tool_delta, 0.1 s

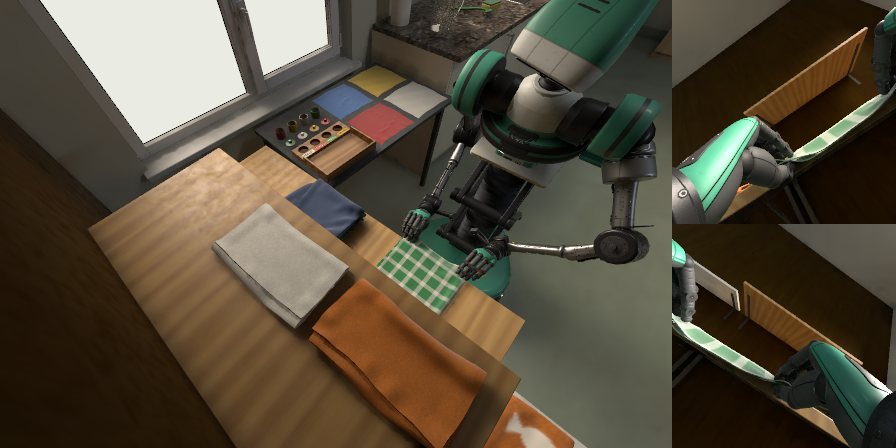R 227 946 597, -53 35 -78, -17 -94 -30, 2, tips 15 38 125, 22 55 127, 4 55 126, -13 52 122, -28 55 110. L 366 947 459, -75 34 -57, 29 94 18, 6, tips 15 -35 125, 21 -56 127, 3 -56 126, -12 -53 122, -28 -59 109. Base. Camera 949, -5 81 58, 100 6 0

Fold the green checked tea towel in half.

R500500500499501500498t500504499i499497498m500493499r500496500l500495500 L500500500500500500494t500494500i499502499m501506500r500505499l501505500 B500500500
